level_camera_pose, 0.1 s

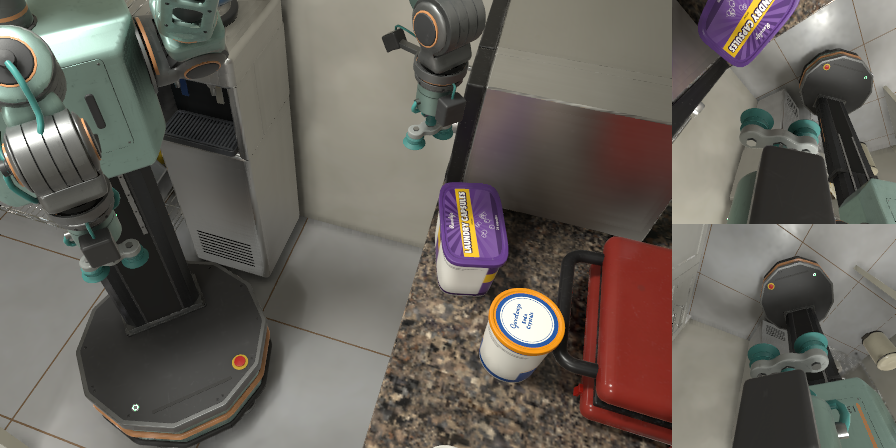R -272 562 385, 0 100 0, -90 0 -44, 40. L 133 560 610, 0 100 0, -90 0 -44, 40. Camera 863, 0 78 62, 100 0 0
R432640346500600500410500456040 L533640402500600500410500456040

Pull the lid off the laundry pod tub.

R432645346500600500410500456040 L533645402
